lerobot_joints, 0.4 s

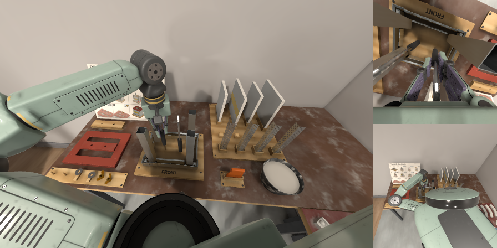R joints -65 110 69 127 62 94 118, 569 -26 149, 0 0 -100, 7 100 0, 15. Torso joints 611. Base. Head -17 47. Camera 232 -23 529, 65 -20 -73, -30 -95 0
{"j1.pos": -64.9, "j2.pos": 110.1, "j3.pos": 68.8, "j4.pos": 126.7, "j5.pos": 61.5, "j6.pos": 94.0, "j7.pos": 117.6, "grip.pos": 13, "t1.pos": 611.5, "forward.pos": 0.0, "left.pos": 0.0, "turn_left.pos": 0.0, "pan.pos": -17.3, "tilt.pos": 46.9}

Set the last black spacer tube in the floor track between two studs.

{"j1.pos": -65.0, "j2.pos": 110.0, "j3.pos": 68.8, "j4.pos": 126.6, "j5.pos": 61.5, "j6.pos": 94.0, "j7.pos": 117.7, "grip.pos": 9, "t1.pos": 611.4, "forward.pos": -0.1, "left.pos": 0.2, "turn_left.pos": 0.0, "pan.pos": -17.3, "tilt.pos": 46.9}
